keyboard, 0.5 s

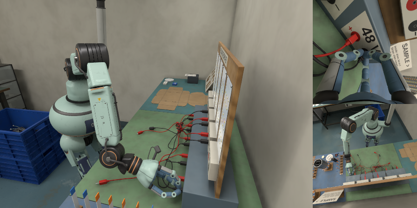R 71 504 440, 90 40 -19, 2 -47 -88, 3, tips 0 -11 145, 2 1 141, -11 9 145. Base. Camera 556, 0 40 92, 100 1 0

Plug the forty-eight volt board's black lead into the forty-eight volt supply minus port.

> a9 r7 w3 i1 e10 j1 z31 thumb 0 -21 7 index 23 14 10 middle -22 12 11
